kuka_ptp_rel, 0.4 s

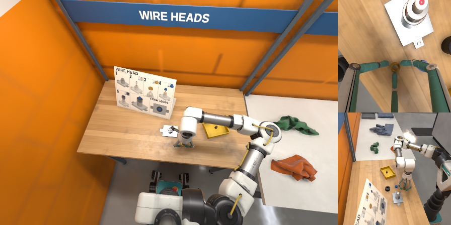R joints 97 39 -89 124 -87 91 -38, 367 -67 15, -1 0 -100, 55 -84 -1, 35, tips 0 -24 199, 22 12 199, -20 12 200. Torso joints 279. Base. Head 5 62. Camera 126 -1 905, 46 4 -88, 9 -100 0

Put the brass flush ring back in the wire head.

PTP_REL {A1 -0.13, A2 -0.04, A3 -0.07, A4 -0.10, A5 -0.17, A6 -0.07, A7 -0.06}
GRIP(10.4)
SET_thumb({thumb_x 0.0, thumb_y 7.0, thumb_z 0.0})
SET_index({index_x -5.2, index_y -2.6, index_z -0.1})
SET_middle({middle_x 6.3, middle_y -2.8, middle_z 0.0})
